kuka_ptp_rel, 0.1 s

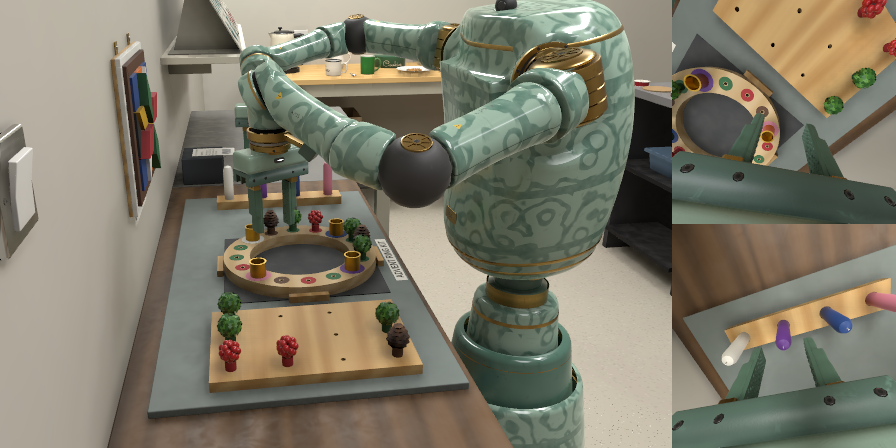R joints 105 61 -106 94 -116 95 99, 502 -374 137, 0 0 -100, -100 8 0, 48. L joints 81 32 -67 96 125 -132 -134, 508 159 172, -1 -1 -100, 87 49 -1, 48. Torso joints 307. Base. Camera 564 1165 557, -14 -92 -36, -99 16 0

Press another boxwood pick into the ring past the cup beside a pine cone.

L: PTP_REL {A1 -1.12, A2 -0.68, A3 1.63, A4 -4.79, A5 -2.90, A6 0.84, A7 -2.81}
